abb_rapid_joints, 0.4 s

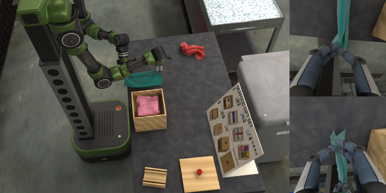R joints -13 7 99 38 -95 110, 494 -61 128, 0 -2 -100, 1 -100 2, 0, tips 0 -9 145, 12 3 146, -12 3 147. L joints -45 -13 120 29 -77 136, 289 -63 128, 0 -3 -100, 1 -100 3, 0, tips 0 6 147, 12 -5 147, -12 -7 147. Torso joints 717. Base. Camera 404 -1271 1566, -1 58 -81, 99 -8 -7
T_ROB_R: MoveAbsJ [-13.0,7.4,99.3,37.7,-95.5,109.9], vmax, fine, tool0;
T_ROB_R: g_MoveTo 0.0;
T_ROB_R: Set_thumb [0.0,-8.7,145.0];
T_ROB_R: Set_index [11.5,3.4,146.4];
T_ROB_R: Set_middle [-11.5,3.4,147.0];
T_ROB_L: MoveAbsJ [-44.9,-12.8,120.0,28.6,-76.7,136.3], vmax, fine, tool0;
T_ROB_L: g_MoveTo 0.0;
T_ROB_L: Set_thumb [0.0,6.1,146.7];
T_ROB_L: Set_index [11.5,-5.4,147.4];
T_ROB_L: Set_middle [-11.5,-6.6,147.3];
Set_torso [716.8];
Set_base [0.0,0.0,0.0];

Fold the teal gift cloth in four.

T_ROB_R: MoveAbsJ [-22.3,9.4,91.2,31.7,-86.5,113.4], vmax, fine, tool0;
T_ROB_R: Set_thumb [0.0,-0.7,141.7];
T_ROB_R: Set_index [11.5,-3.3,143.4];
T_ROB_R: Set_middle [-11.5,-3.9,143.7];
T_ROB_L: MoveAbsJ [-33.6,-21.1,119.3,38.4,-72.7,120.9], vmax, fine, tool0;
T_ROB_L: Set_thumb [0.0,-6.3,141.0];
T_ROB_L: Set_index [11.5,3.6,143.6];
T_ROB_L: Set_middle [-11.5,3.0,143.3];
Set_base [0.2,0.0,0.0];
